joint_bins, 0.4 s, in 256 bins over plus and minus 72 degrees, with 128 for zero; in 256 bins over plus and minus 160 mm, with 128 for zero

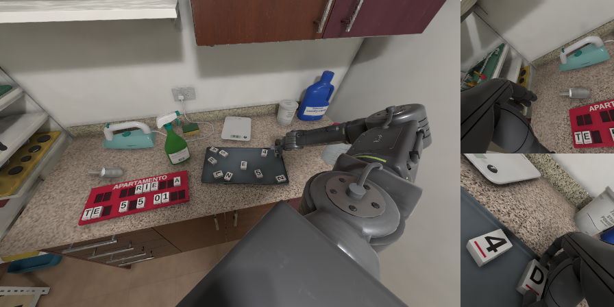R joints 80 95 -123 95 31 -30 89, 359 -598 922, 0 0 -100, 75 -67 0, 22, tips 13 15 91, 14 63 91, 5 37 57, -8 33 51, -17 33 46. L joints 132 43 -115 105 88 -68 62, 546 164 1296, 0 0 -100, -100 0 0, 81, tips 13 10 103, 18 -89 104, 3 -90 105, -11 -90 102, -24 -88 86. Torso joints 856. Base. Head -41 48. Camera 112 -53 1524, 50 -44 -75, -66 -75 0

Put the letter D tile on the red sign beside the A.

130 133 135 136 135 120 118 23 128 128 128 128 128 128 128 128 127 128 129 127 128 128 127 128 128 128 128 128 128 128 255 128 128 128 128 128 128 128 128 128 128 128 128 128 128 128 128 128 128 128 128 128
